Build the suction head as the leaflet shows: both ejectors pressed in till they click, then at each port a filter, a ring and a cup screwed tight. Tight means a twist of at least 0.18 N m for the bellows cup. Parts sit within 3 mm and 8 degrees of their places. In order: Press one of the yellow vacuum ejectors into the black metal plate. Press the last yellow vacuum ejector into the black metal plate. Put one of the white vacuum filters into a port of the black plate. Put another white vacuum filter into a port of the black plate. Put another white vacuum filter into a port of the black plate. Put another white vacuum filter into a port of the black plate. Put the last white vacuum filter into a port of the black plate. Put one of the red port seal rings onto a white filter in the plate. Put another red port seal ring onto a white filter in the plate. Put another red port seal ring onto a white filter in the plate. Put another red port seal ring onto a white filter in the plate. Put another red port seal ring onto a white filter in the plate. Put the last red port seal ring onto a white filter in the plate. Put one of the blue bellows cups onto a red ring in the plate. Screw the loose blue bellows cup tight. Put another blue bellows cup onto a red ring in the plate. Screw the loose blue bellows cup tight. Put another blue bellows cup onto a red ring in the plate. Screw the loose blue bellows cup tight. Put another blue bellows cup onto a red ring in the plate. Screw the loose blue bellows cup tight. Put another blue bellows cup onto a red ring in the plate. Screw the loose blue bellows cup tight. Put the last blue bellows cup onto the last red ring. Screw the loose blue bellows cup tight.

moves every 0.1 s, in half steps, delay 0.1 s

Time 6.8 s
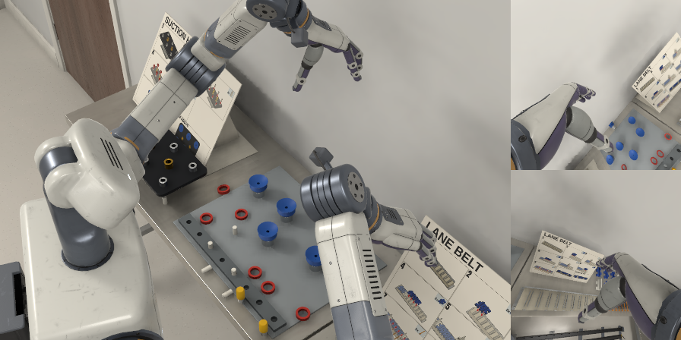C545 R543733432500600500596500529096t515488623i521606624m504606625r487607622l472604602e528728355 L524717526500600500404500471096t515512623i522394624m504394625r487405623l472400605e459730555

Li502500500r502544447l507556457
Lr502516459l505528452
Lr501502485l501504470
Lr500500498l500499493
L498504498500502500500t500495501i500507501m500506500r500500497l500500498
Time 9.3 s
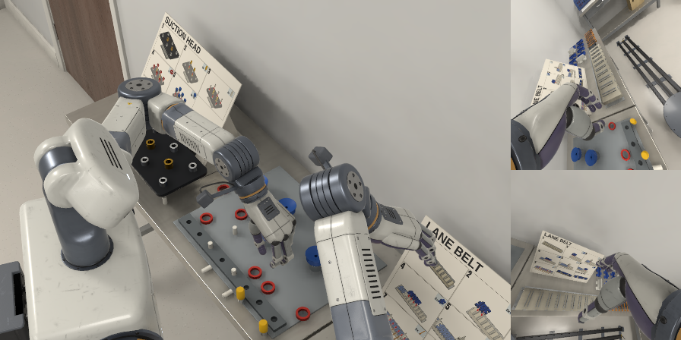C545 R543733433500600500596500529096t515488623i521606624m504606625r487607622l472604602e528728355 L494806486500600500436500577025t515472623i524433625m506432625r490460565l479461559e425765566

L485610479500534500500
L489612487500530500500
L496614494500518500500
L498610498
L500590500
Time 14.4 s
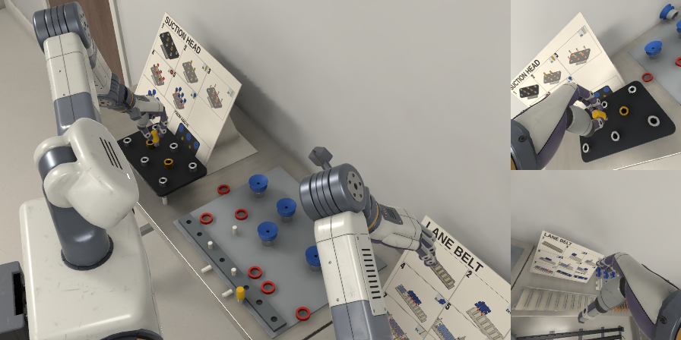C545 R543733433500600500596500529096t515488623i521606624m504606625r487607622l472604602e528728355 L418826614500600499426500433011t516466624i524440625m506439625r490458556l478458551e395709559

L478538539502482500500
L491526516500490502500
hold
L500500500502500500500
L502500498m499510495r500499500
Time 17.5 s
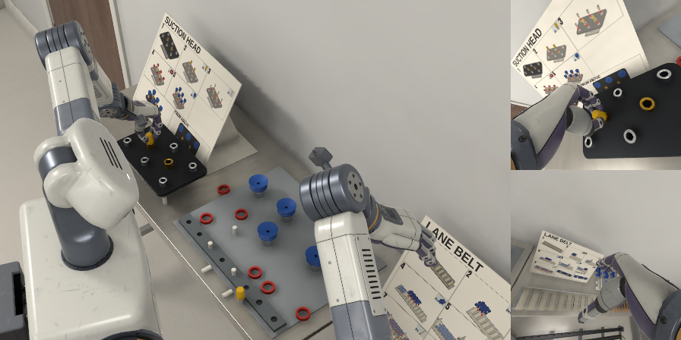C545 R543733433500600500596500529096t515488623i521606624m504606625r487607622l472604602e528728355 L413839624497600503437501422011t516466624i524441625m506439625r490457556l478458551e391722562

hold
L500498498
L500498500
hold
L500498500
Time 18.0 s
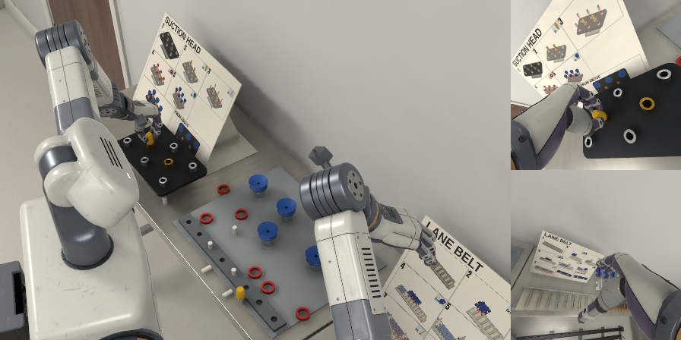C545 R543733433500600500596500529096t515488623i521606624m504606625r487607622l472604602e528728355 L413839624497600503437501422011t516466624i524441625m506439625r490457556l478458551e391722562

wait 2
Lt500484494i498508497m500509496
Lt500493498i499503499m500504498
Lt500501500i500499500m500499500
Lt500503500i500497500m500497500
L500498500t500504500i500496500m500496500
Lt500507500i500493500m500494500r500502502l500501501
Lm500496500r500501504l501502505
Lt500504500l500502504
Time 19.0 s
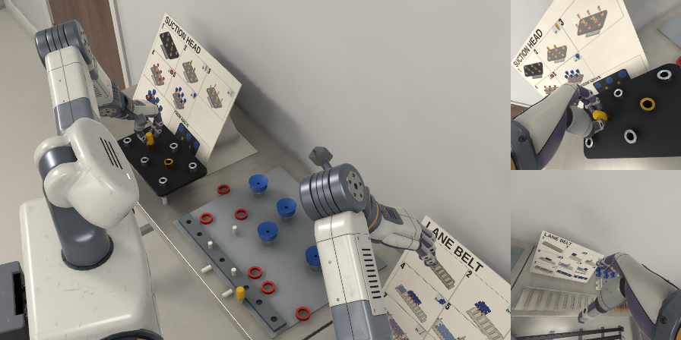C545 R543733433500600500596500529096t515488623i521606624m504606625r487607622l472604602e528728355 L413838624498600504437501422023t515472624i524434625m506433625r490458557l478459551e391722562

Li500499500r500501506l501502504
Ll500501505
Lr500501505
L500482500500502500500r500500502
L502456498502504500500t500502500i500498500m501498500r500500502
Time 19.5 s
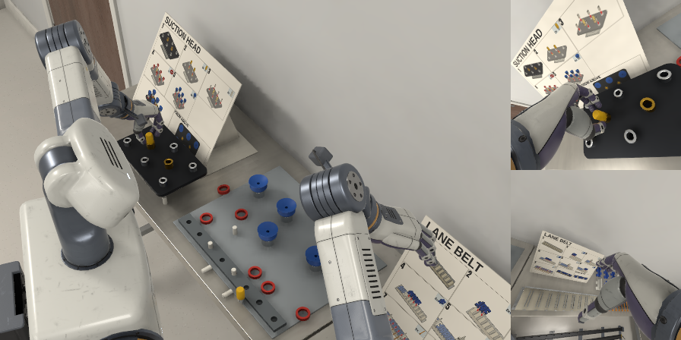C545 R543733433500600500596500529096t515488623i521606624m504606625r487607622l472604602e528728355 L413838624497600503437501423027t515474624i524432625m506432625r490460565l478461559e391721562

L509444482506514498500
L522450455508526498500
L531466436510536497500m500499500
L536480428512538497500
L536494426510538495500
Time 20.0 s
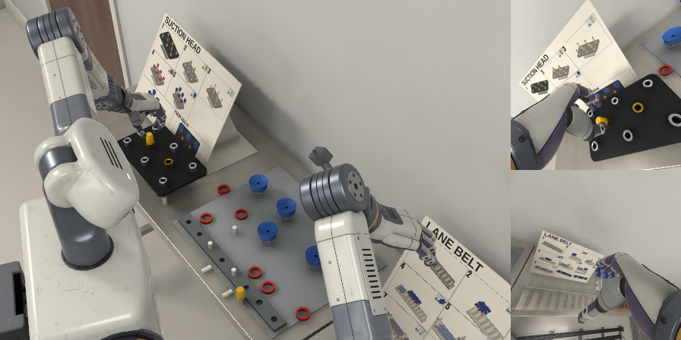C545 R543733432500600500596500529096t515488623i521606624m504606625r487607622l472604602e528728355 L418827615500599511423507437031t515476624i524430625m507430625r490460566l478461559e388710557

L536500426510538495500
L538504426510540497500
L538506424512540497500
L538508426512538495500
L538508426510538495500
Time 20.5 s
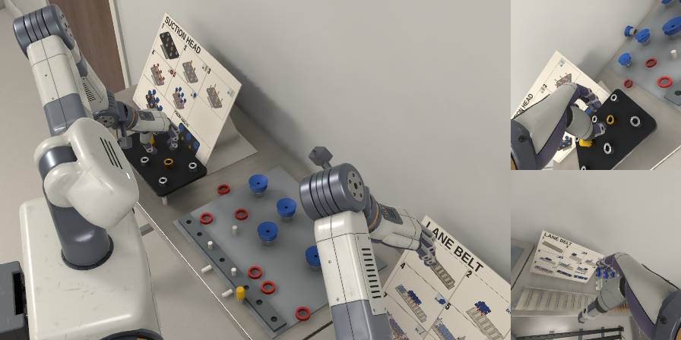C545 R543733433500600500596500529096t515488623i521606624m504606625r487607622l472604602e528728355 L428827596508598520406514468031t515476624i524430625m507430625r490460566l478461559e385708555

L536510426510538497500
L536510426510538497500
L538510426510538495500
L538510426510538495500
L536508428512538497500
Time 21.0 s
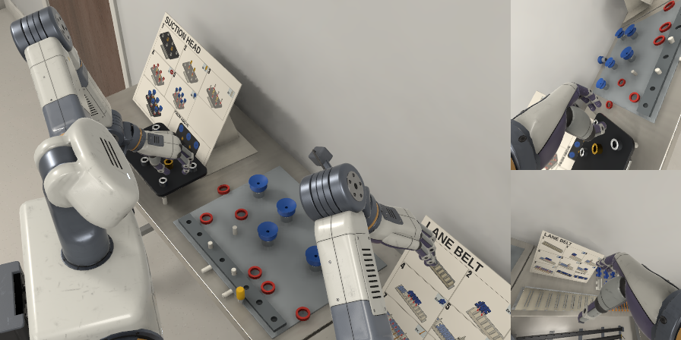C545 R543733433500600500596500529096t515488623i521606624m504606625r487607622l472604602e528728355 L438829577519595525402519502031t515476624i524430625m507430625r490460566l478461559e384710556

L536508426512538497500
L536508426512540495500
L536510426510538495500
L536508428510538497500
L538508426510538497500
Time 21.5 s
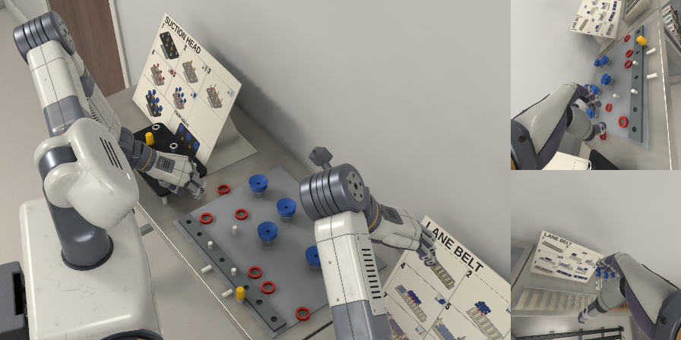C545 R543733433500600500596500529096t515488623i521606624m504606625r487607622l472604602e528728355 L448831558530592526409519537031t515476624i524430625m507430625r490460566l478461559e385715558

L538508428512538497500
L538510428512538495500
L536508430510538495500
L536508428510538497500
L536510428512538497500
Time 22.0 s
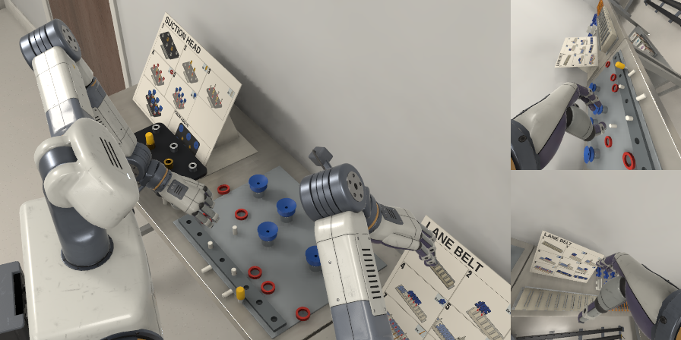C545 R543733433500600500596500529096t515488623i521606624m504606625r487607622l472604602e528728355 L457833542541588524426517565031t515476624i524430625m507430625r490460566l478461559e386721560

L536510426512538497500
L536510428510538497500
L538512428510538497500
L536516430512538497500
L536518428512538495500
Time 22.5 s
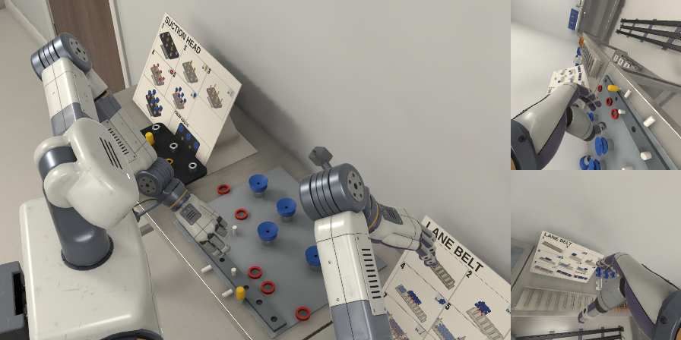C545 R543733433500600500596500529096t515488623i521606624m504606625r487607622l472604602e528728355 L468836521550585517455509589031t515476624i524430625m507430625r490460566l478461559e389736564

L531516442510532497500
L520514461506522498500
L513512475504514500500
L509512480502512500500
L509510480502512500500e510526499
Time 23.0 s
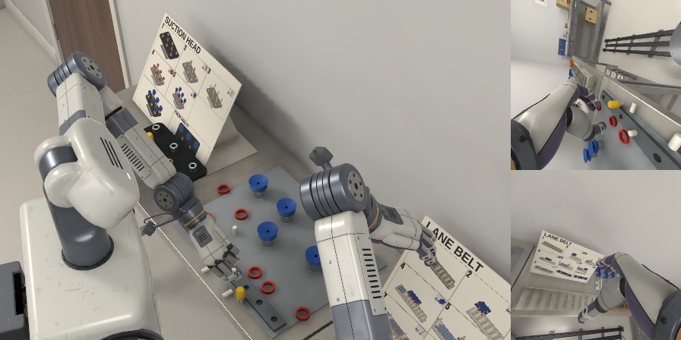C545 R543733433500600500596500529096t515488623i521606624m504606625r487607622l472604602e528728355 L474840510555583512475503597031t515476624i524430625m507430625r490460566l478461559e393748566

L509510480502512498500
L511516481502512498500
L511528481504514500500e508548496
L509530486504514500500e479568485
L501520490
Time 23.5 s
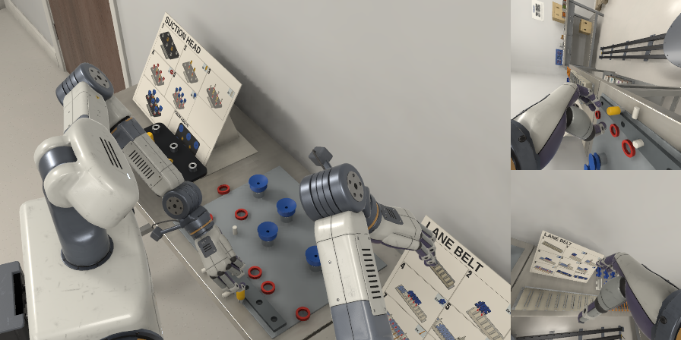C545 R543733433500600500596500529096t515488623i521606624m504606625r487607622l472604602e528728355 L477844505557582507487500599031t515476624i524430625m507430625r490460566l478461559e395758565

hold
hold
hold
L502516500
L504528500
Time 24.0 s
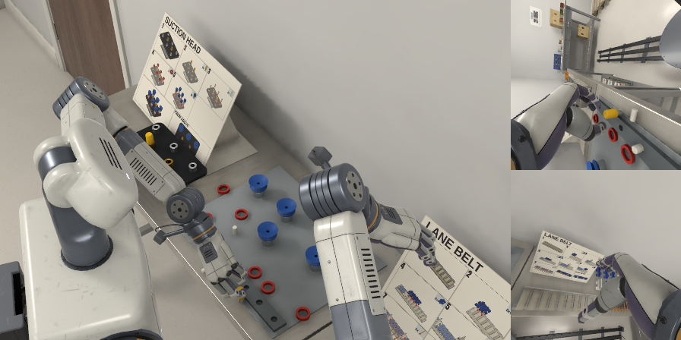C545 R543733433500600500596500529096t515488623i521606624m504606625r487607622l472604602e528728355 L477846504557582507489500599031t515476624i524430625m507430625r490460566l478461559e392762564

L502524500e491530490
Le481526487
Le473526483
Le471528481
Le469532478
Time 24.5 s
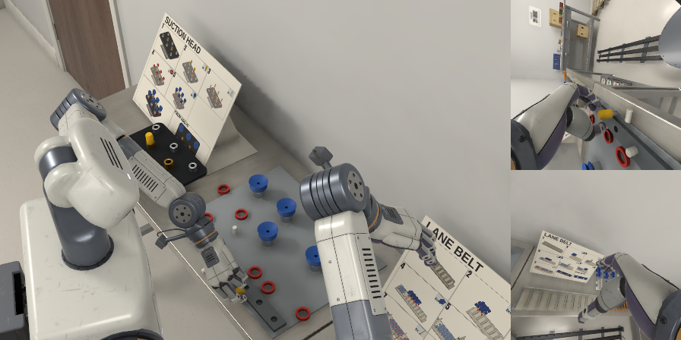C545 R543733433500600500596500529096t515488623i521606624m504606625r487607622l472604602e528728355 L477850504557582506489500599031t515476624i524430625m507430625r490460566l478461559e388769560

Le464540470
Le460548462
Le458554456
Le459558450
Le461562442
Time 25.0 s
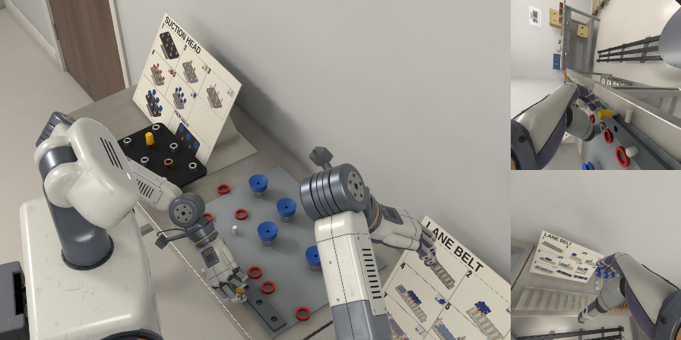C545 R543733433500600500596500529096t515488623i521606624m504606625r487607622l472604602e528728355 L477850504557582506489500599031t515476624i524430625m507430625r490460566l478461559e380778553

Le465562436
Le470566427
Le476566425
Le482564421
Le490562418
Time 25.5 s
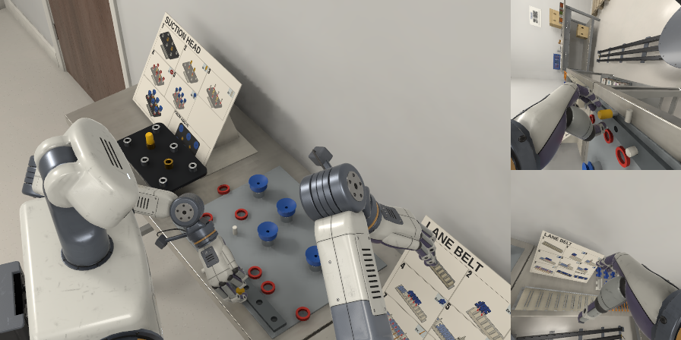C545 R543733433500600500596500529096t515488623i521606624m504606625r487607622l472604602e528728355 L477850504557582506489500599031t515476624i524430625m507430625r490460566l478461559e370798532

Le498560416
Lt500499500m500501500e504560414
L502508500t500489500i499511500m500512500e509544431
L500522500e506524462
L500524500t500497500i500503500m500502500e503508488
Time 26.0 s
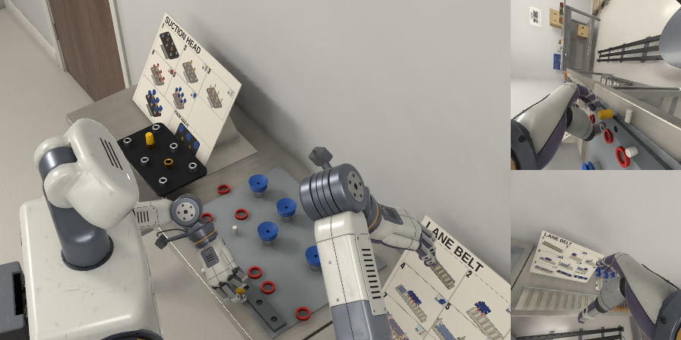C545 R543733432500600500596500529096t515488623i521606624m504606625r487607622l472604602e528728355 L477850504557582506489500599027t515474624i524432625m507432625r490460566l478461559e370809516

Lt500495499i500501499m500501499r500500499e502502498
Lt502489496i499503498m499503497r500500497l501499498
Lt502484495i499508498m499508497
L500500500r500500497l501499497
Lt501488496i499508498r500500497
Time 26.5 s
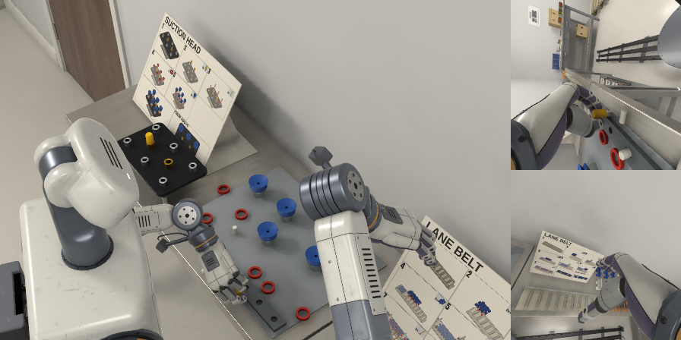C545 R543733433500600500596500529096t515488623i521606624m504606625r487607622l472604602e528728355 L477853504557582506489500599013t516466623i524437625m506439624r490460563l479460558e370810514

L498484506500496500500l500500498
L493460514500490500500r500500497l500500498
L482446537500480500500t500488496l500500498
L465446564500470500500r500500497l500499498e457472484
L456454584500462500500e451470474
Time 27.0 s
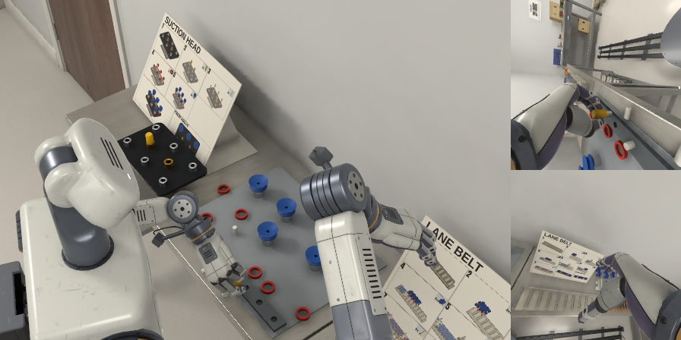C545 R543733433500600500596500529096t515488623i521606624m504606625r487607622l472604602e528728355 L475846509556582512479500598013t515466623i524438625m506439625r490460559l479460554e365806513

L451462595500460500500r500499498l500499498e452472470
L451470599500460500500e461476472
L451478599500462500500e469480474
L451480601502462500500r499499499l500499499e477486475
L451480601502462500500e490500470
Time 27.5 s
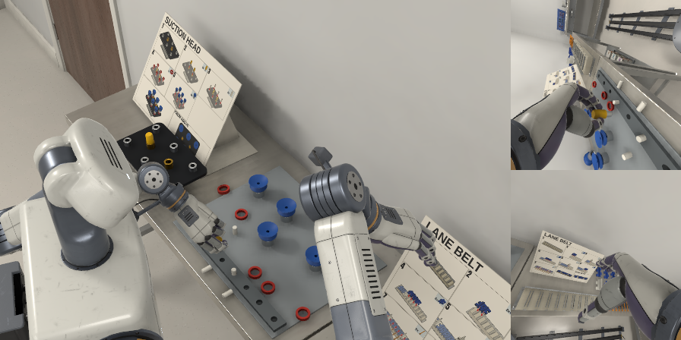C545 R543733433500600500596500529096t515488623i521606624m504606625r487607622l472604602e528728355 L462837535549582530447501585013t515466623i524438625m506439625r491459557l478459552e355800507

L451482601502460500500e497506474
L451482601500460500500r500498499e497504486
L451482601500460502500e498498498
L451480601500462502500
L453482601502462500500
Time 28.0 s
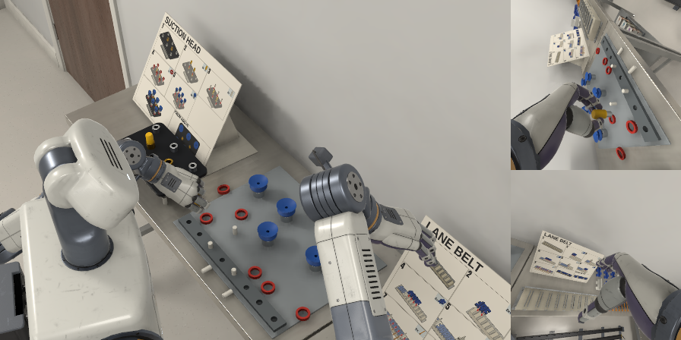C545 R543733433500600500596500529096t515488623i521606624m504606625r487607622l472604602e528728355 L448832561535582545421500562013t515466623i524438625m506439625r490457556l478458551e355801504

L451482603502460500500
L451484603502460500500
L451486603502462500500
L453494603500462500500
L453502603500460502500
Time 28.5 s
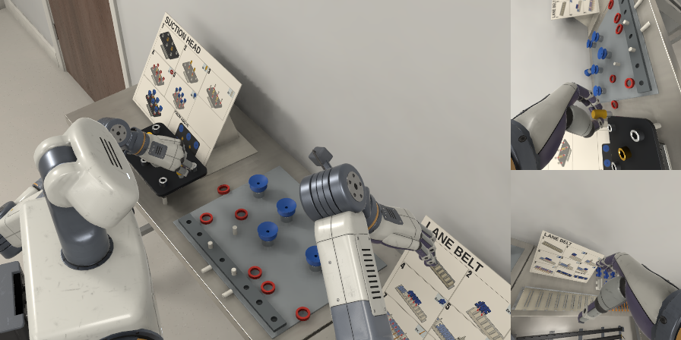C545 R543733433500600500596500529096t515488623i521606624m504606625r487607622l472604602e528728355 L435828588519582554405501532013t515466623i524438625m506439625r490457556l478458551e357800510

L462518584502466502500
L473532557502476502500
L487532527502486500500
L496516508
hold
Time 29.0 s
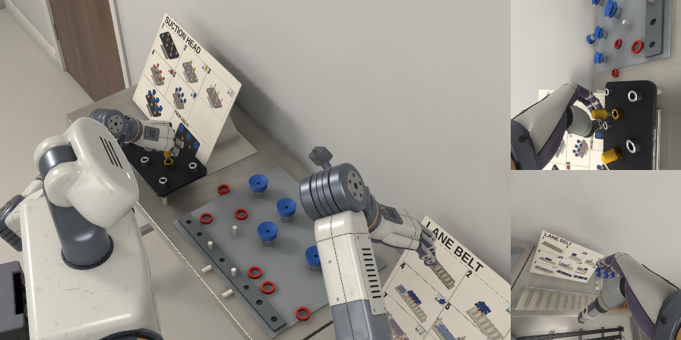C545 R543733433500600500596500529096t515488623i521606624m504606625r487607622l472604602e528728355 L427833604506582557401500511013t515466623i524438625m506439625r490457556l478458551e360802513

hold
hold
L498502502496500500500
L496504504488500497500
L494504508480500491500
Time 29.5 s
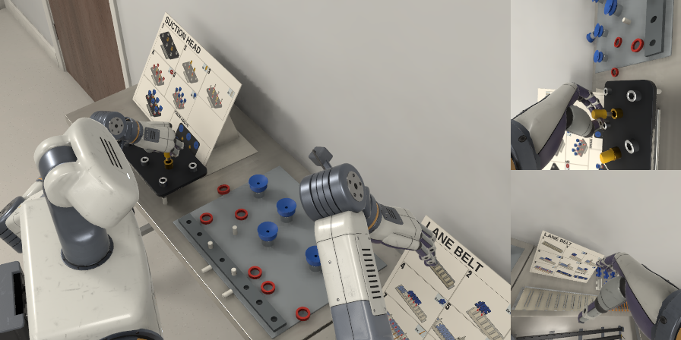C545 R543733433500600500596500529096t515488623i521606624m504606625r487607622l472604602e528728355 L427833604506582557400500510013t515466623i524438625m506439625r490457556l478458551e360802513

L496506506484500493500
L498510502t500489497i499508497
L502510500
L500510500
L500510500
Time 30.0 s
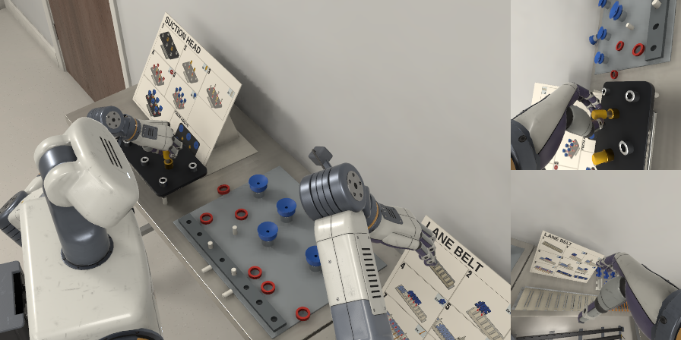C545 R543733433500600500596500529096t515488623i521606624m504606625r487607622l472604602e528728355 L427836605509587548401505510013t514467624i524439625m506440624r490457556l478458551e361801516

L500510500t501487496m500505498
L500510500
L500510500
L500510500
L500510500
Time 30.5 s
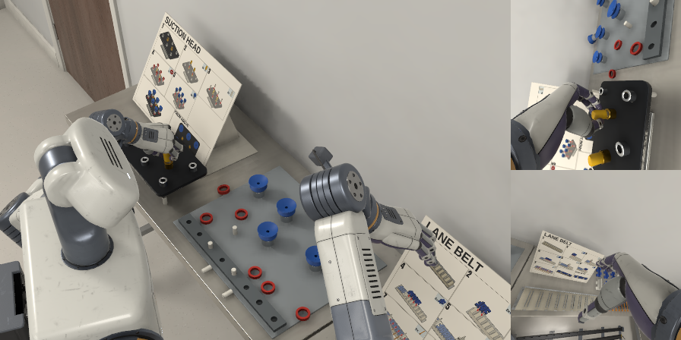C545 R543733433500600500596500529096t515488623i521606624m504606625r487607622l472604602e528728355 L427838605509587548401505510013t514467624i524439624m506440624r490457556l478458551e362802515

L500510500
L500510500
L498508500
hold
hold
